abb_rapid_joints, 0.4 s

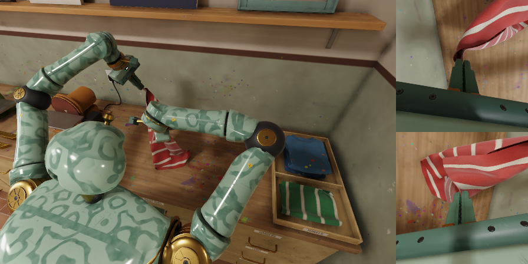R joints 143 27 -93 120 -109 83 -44, 452 -6 248, 50 29 -81, 72 39 58, 2. L joints 142 32 -93 76 145 -107 -29, 591 153 347, 37 -24 -90, -85 31 -43, 2. Torso joints 219. Base. Camera -9 -299 738, 70 23 -68, 30 -95 -1
T_ROB_R: MoveAbsJ [143.0,26.6,-92.8,120.3,-108.9,83.4,-44.1], vmax, fine, tool0;
T_ROB_R: g_MoveTo 1.9;
T_ROB_L: MoveAbsJ [141.6,32.1,-93.3,76.4,145.4,-106.6,-29.3], vmax, fine, tool0;
T_ROB_L: g_MoveTo 1.8;
Set_torso [219.1];
Set_base [0.0,0.0,0.0];

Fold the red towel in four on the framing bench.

T_ROB_R: MoveAbsJ [149.6,22.6,-91.2,116.8,-104.0,93.2,-38.8], vmax, fine, tool0;
T_ROB_R: g_MoveTo 1.2;
T_ROB_L: MoveAbsJ [142.7,25.6,-92.6,67.4,144.1,-101.7,-21.3], vmax, fine, tool0;
T_ROB_L: g_MoveTo 0.0;
Set_base [0.2,0.0,0.0];
